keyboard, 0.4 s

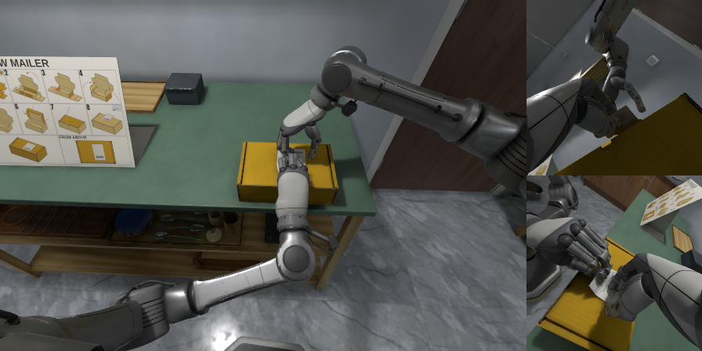R 99 464 462, 19 98 -11, -98 20 5, 30, tips 15 27 134, 25 70 135, 7 76 135, -11 76 131. L 72 459 419, -3 39 92, 1 92 -39, 0, tips 18 -44 133, 20 -56 134, 8 -57 135, -11 -51 129. Base. Camera 561, 0 76 65, 100 0 0

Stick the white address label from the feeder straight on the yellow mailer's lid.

R> z9 index 0 3 0 L> r4 thumb 5 31 15 index 1 -18 9 middle 0 -15 8 ring 0 -2 1
